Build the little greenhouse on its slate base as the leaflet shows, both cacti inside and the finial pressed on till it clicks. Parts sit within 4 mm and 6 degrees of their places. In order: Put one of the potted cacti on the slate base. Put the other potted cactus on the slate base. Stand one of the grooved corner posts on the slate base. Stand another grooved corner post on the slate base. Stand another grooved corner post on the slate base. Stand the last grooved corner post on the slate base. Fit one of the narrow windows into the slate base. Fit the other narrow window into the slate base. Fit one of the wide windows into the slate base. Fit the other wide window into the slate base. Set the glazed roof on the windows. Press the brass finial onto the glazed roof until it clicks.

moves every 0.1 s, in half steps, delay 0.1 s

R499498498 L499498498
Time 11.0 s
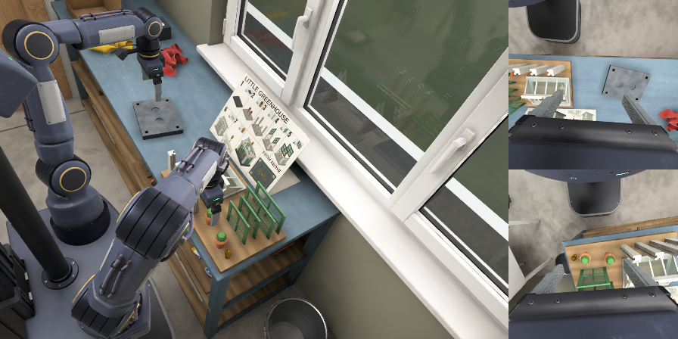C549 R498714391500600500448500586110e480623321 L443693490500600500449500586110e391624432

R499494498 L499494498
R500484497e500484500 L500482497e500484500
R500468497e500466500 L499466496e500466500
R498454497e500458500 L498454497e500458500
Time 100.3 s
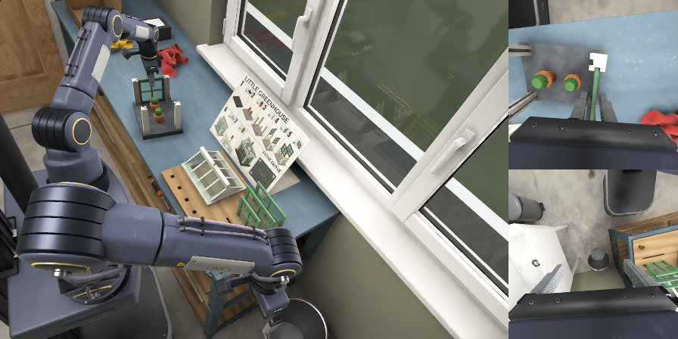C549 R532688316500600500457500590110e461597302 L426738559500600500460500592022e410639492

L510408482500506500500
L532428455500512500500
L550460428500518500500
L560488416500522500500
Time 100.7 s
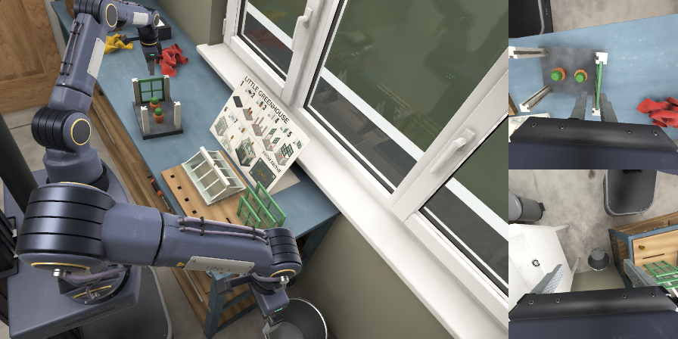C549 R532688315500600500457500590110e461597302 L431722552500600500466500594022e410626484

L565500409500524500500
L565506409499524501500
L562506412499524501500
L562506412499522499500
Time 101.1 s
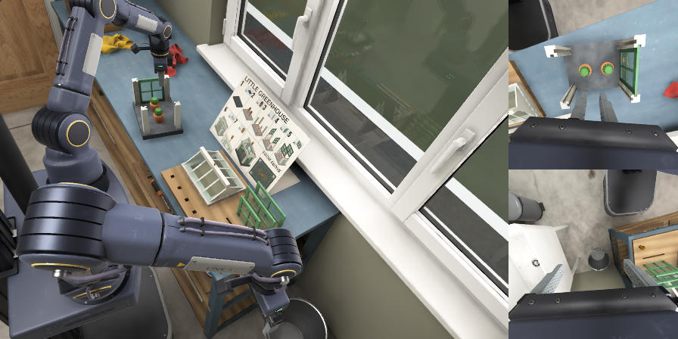C549 R532688315500600500457500590110e461597302 L445722533500600500483500599022e413618476

L565504409499524499500
L565506409500524500500
L566506410500524500500
L563506413500524500500
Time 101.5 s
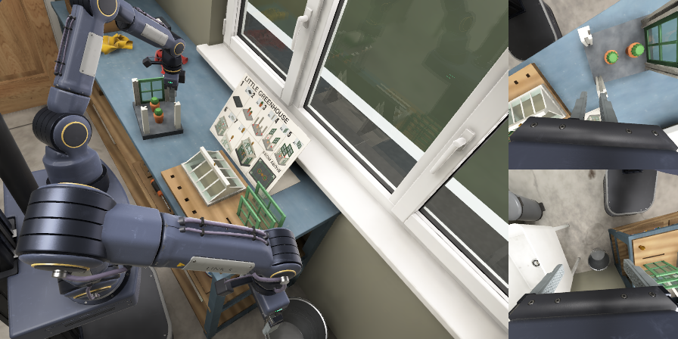C549 R532688315500600500457500590110e461597302 L460724513500600500502500600022e418614471

L562506412500524500500
L562506409499524499500
L563506410499522499500
L563506410500522500500
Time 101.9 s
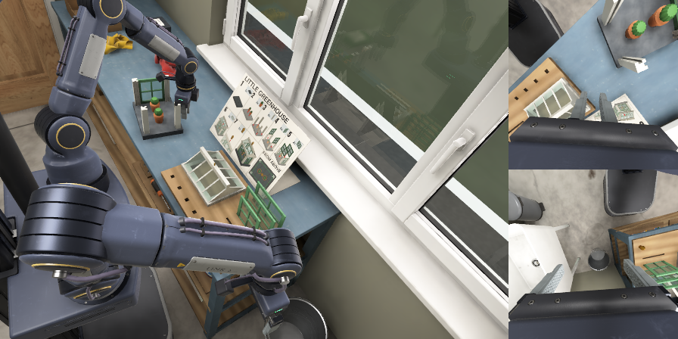C549 R532688315500600500457500590110e461597302 L474725494500600500520500598022e425612467

L566506410500524500500
L565506412500524500500
L562506412500524500500
L563506410499524499500
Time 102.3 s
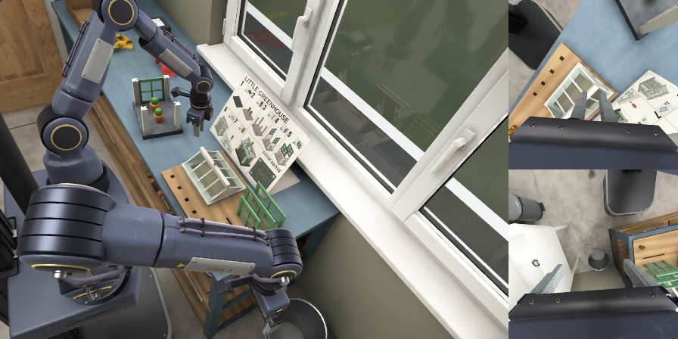C549 R532688315500600500457500590110e461597302 L489727474500600500537500593022e435614462

L563506413499524499500
L563506413500524500500
L562506412500524500500
L563506410499524499500
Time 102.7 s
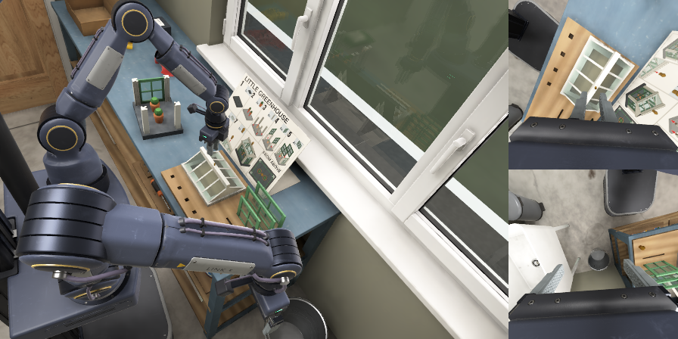C549 R532688315500600500457500590110e461597302 L503728455500600500553500585022e447617455

L565506412499524499500
L563506413500524500500
L562506414501522499500
L562506412501522499500
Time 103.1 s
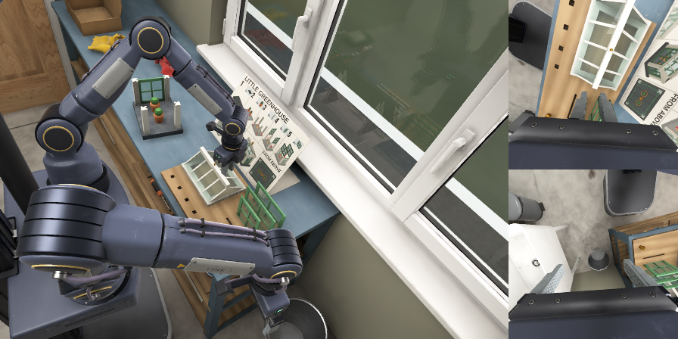C549 R532688315500600500457500590110e461597302 L517730435499600500568500573022e459623446

L562504412499524499500
L562506414499524499500
L555508424499520499500
L539514445500514500500
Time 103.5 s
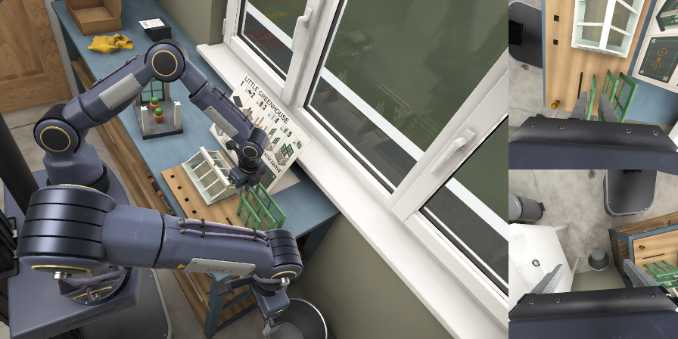C549 R532688315500600500457500590110e461597302 L531732416500600500580500560022e470632436

L522514468500508500500
L507508487500504497500
hold
hold
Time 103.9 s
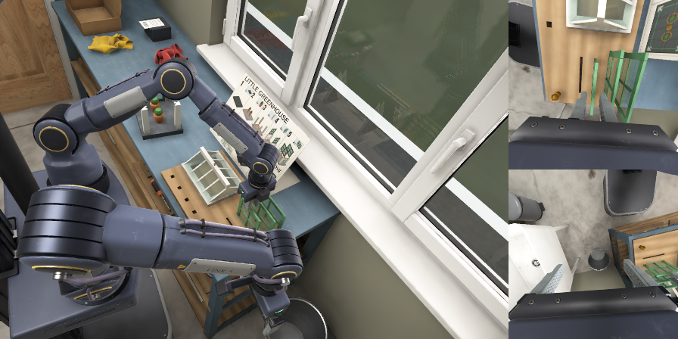C549 R532688315500600500457500590110e461597302 L536734410500600500583500556022e472635433

hold
hold
hold
L496498504
hold
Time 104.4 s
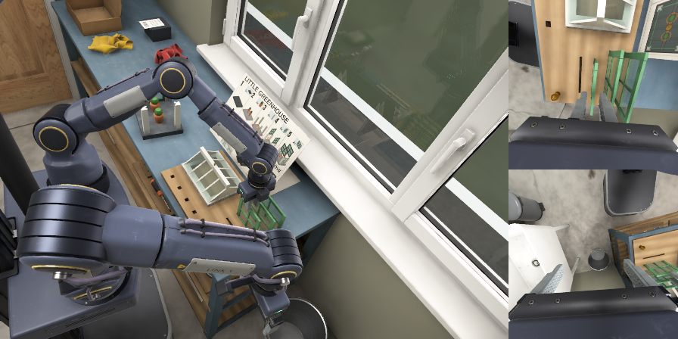C549 R532688315500600500457500590110e461597302 L536734410500600500583500556022e472635433

L497498503
hold
hold
L499510501
L497524503
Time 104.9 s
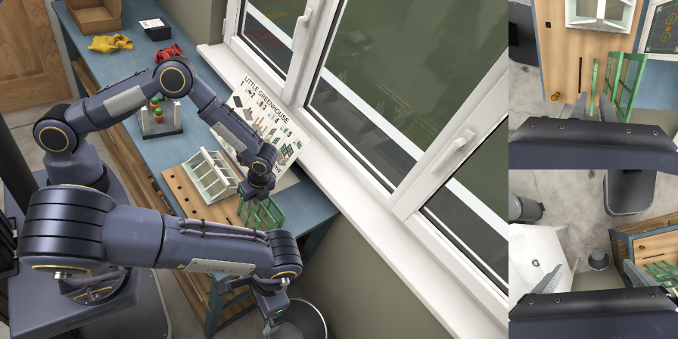C549 R532688315500600500457500590110e461597302 L536735410500600500583500556022e472635433

L497538503
L496546501
L499542501
L499528501
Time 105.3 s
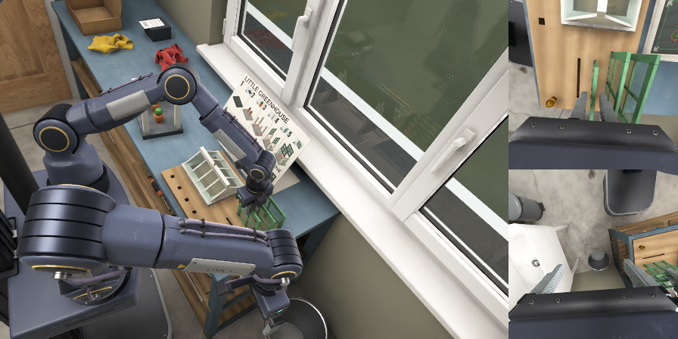C549 R532688315500600500457500590110e461597302 L536744410500600500583500556022e475640433

L497512500
hold
hold
L499498501500500500478
hold
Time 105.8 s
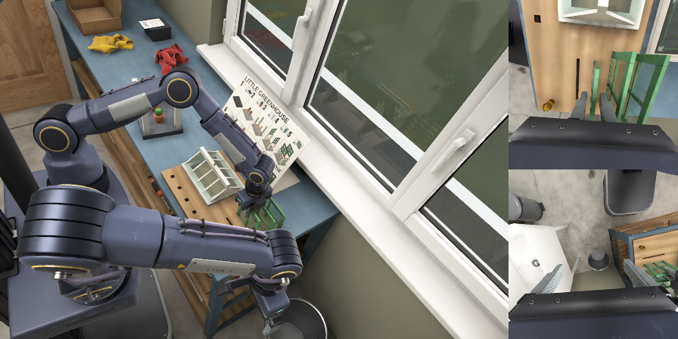C549 R532688315500600500457500590110e461597302 L536746410500600500583500556022e476641433

hold
hold
hold
hold
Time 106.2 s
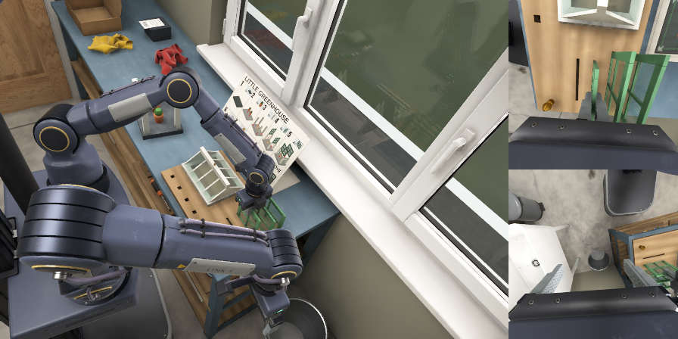C549 R532688315500600500457500590110e461597302 L536746410500600500583500556005e476641433

hold
hold
L497476500
L496452501
L491424508500498500500
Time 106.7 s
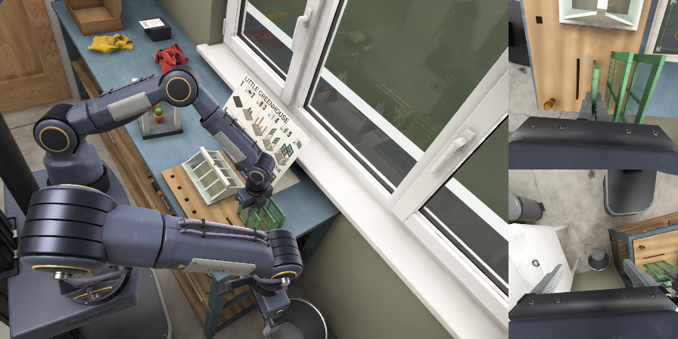C549 R532688315500600500457500590110e461597302 L536741410500600500583500556005e474638433

L483408517500494500500
L468404534500488500500
L456420549499482501500
L444440566499476501500
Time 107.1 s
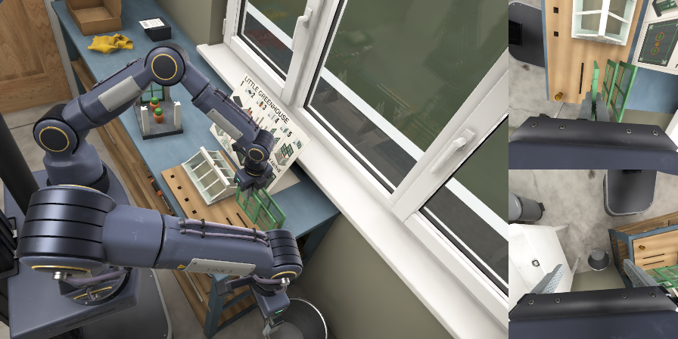C549 R532688315500600500457500590110e461597302 L530722417501600500578500563005e464625438

L434458576500472500500
L428474581500470500500
L427484583501470501500
L427486583500470503500
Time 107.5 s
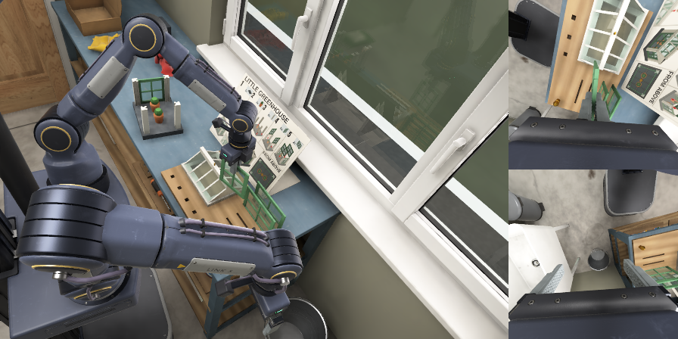C549 R532688315500600500457500590110e461597302 L515716434501600500562499578005e450615446

L425486584499468501500
L428486581500470500500
L427486583500470500500
L430486580500470500500
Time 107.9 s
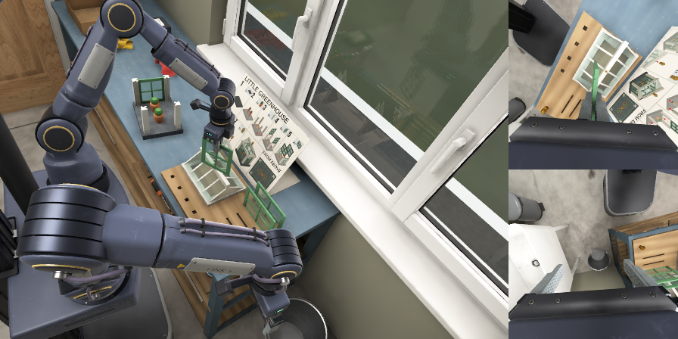C549 R532688315500600500457500590110e461597302 L499713453501600500542500591005e435608453

L428486581501470501500
L427486583501470501500
L428486581500470500500
L428486581500470500500
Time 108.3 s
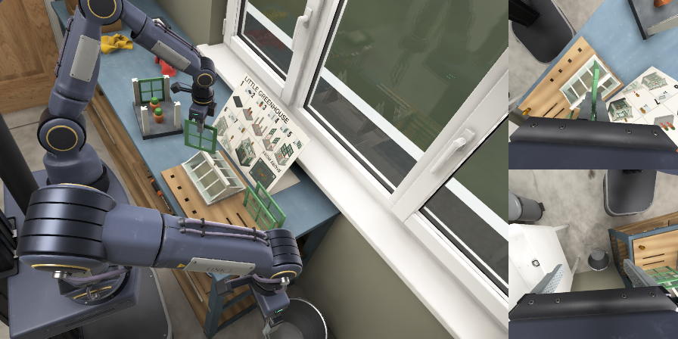C549 R532688315500600500457500590110e461597302 L484710471501600500520500598005e422605456

L428486581500470500500
L430488580500470500500
L430488580501470501500
L430486580501470501500
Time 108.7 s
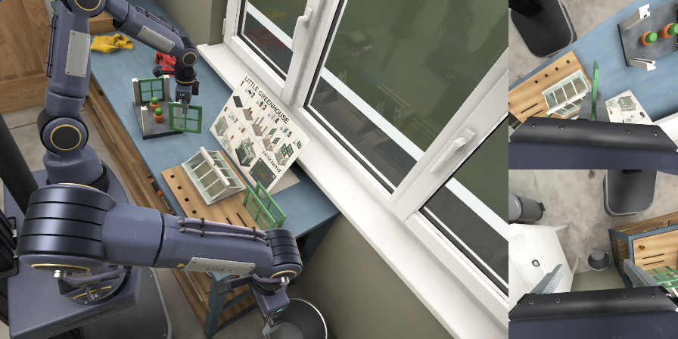C549 R532688315500600500457500590110e461597302 L468707489500600500496500600005e413603457

L430486580500470500500
L427486580500470500500
L425486581500470500500
L433486577501470501500
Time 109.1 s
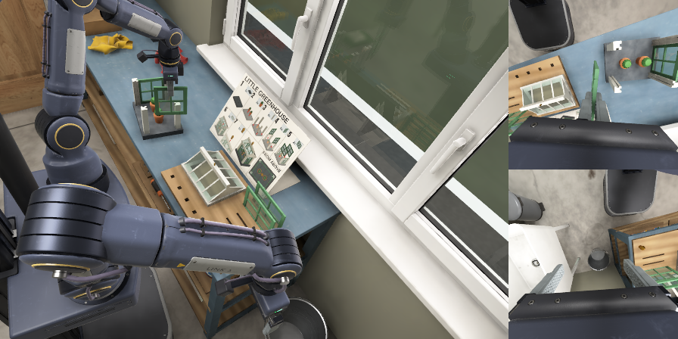C549 R532688315500600500457500590110e461597302 L453705507500600500473501596005e408603459

L440490567501474501500
L461508543500484500500
L481522518
L496518504503498500500
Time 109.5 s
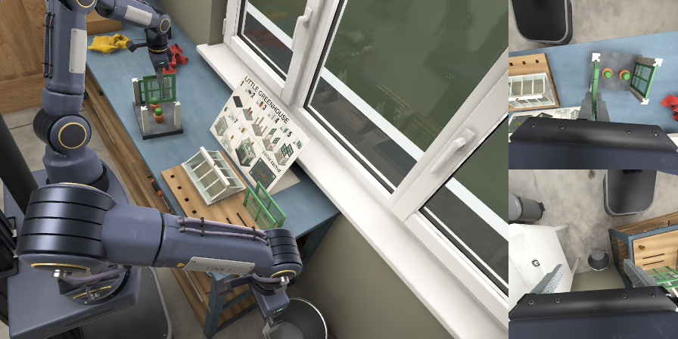C549 R532688315500600500457500590110e461597302 L444706517500600499461501592005e408605462

L499506499
L497498497500500500500
hold
hold
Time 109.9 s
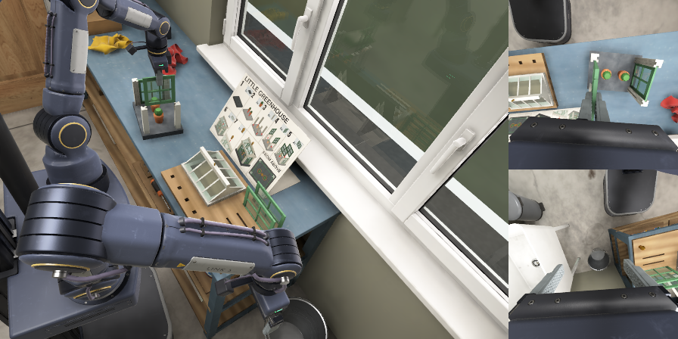C549 R532688315500600500457500590110e461597302 L444707517500600500461500592005e408606462

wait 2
L500500497
hold
L499498496
hold
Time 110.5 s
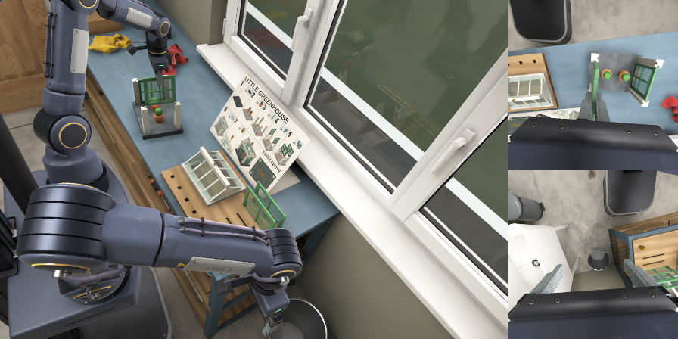C549 R532688315500600500457500590110e461597302 L444707517500600500461500592005e408606462

L499498499
hold
L500502500
L500506500
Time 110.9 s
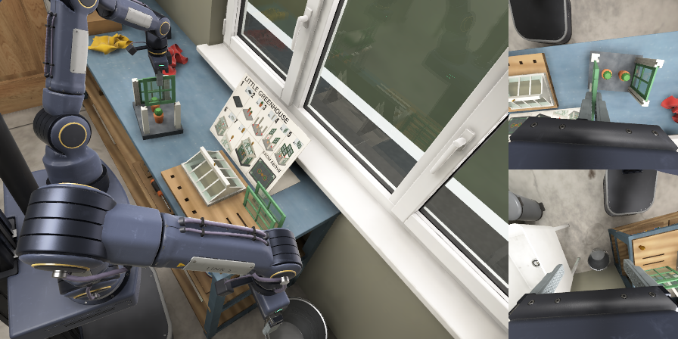C549 R532688315500600500457500590110e461597302 L444707517500600500461500592005e408606462

L500506500
L499506499
L499508499
L499508499
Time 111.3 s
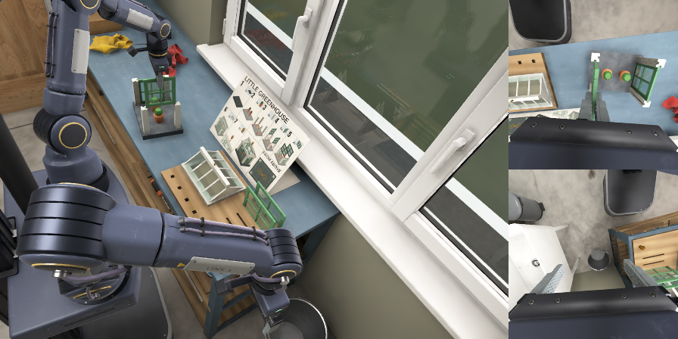C549 R532688315500600500457500590110e461597302 L444709517500600500461500592005e409606463

L497506500
L497506500
L499504499
hold
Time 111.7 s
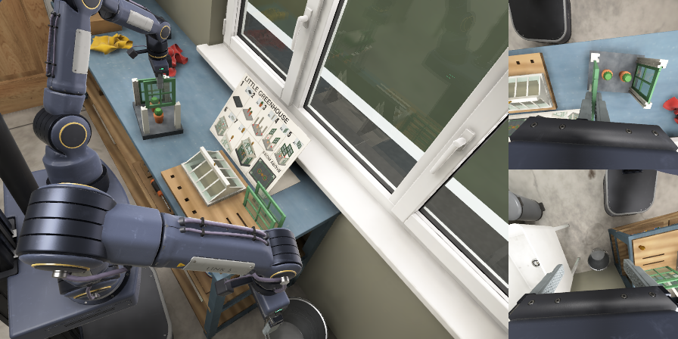C549 R532688315500600500457500590110e461597302 L444711517500600500461500592005e409607464

hold
L499516499
L499536499
L499556499
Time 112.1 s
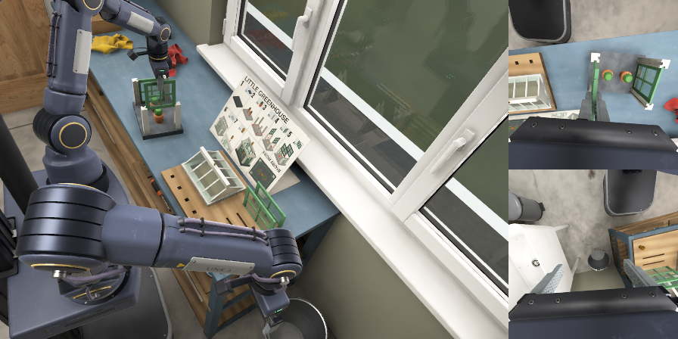C549 R532688315500600500457500590110e461597302 L444715517500600500461500592005e411608465

L497570497
L497576497
L499574499
L499568499
